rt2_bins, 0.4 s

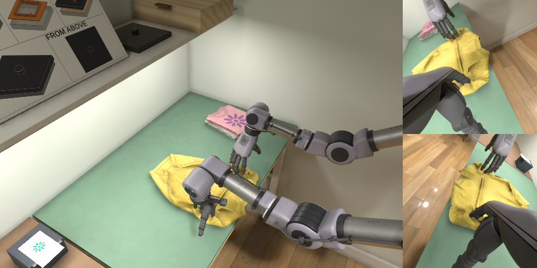R 624 -176 42, -9 -31 -95, 24 92 -32, 96, tips 15 -12 123, 26 106 124, 5 115 123, -16 106 122, -39 101 104. L 624 180 42, -9 31 -95, -24 92 32, 96, tips 15 12 123, 26 -105 124, 5 -115 123, -16 -106 122, -39 -100 104. Base. Camera 290 764 938, 41 -68 -61, -85 -52 1

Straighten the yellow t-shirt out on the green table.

0 128 137 133 137 125 127 20 128 128 128 128 128 128 128 128 128 128 128 128 128 128 128 128 119 134 118 125 127 20 128 128 128 128 128 128 128 128 128 128 128 128 128 128 128 128 128 128
